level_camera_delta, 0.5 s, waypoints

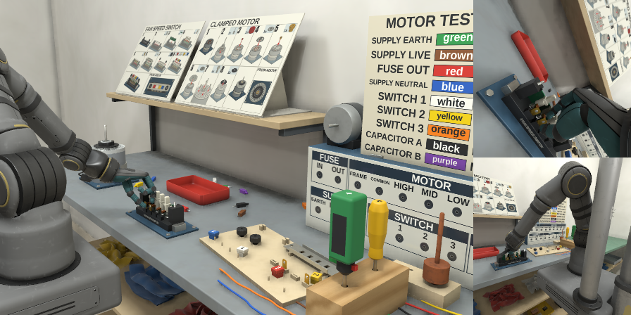R -232 385 1123, 43 90 -7, 76 -32 56, 5, tips 13 26 104, 13 52 105, 5 37 62. Base. Camera 442, 0 23 97, 100 0 0

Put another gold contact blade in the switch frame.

R498499497500500500499t500500500i500501500m500500500 B500500500
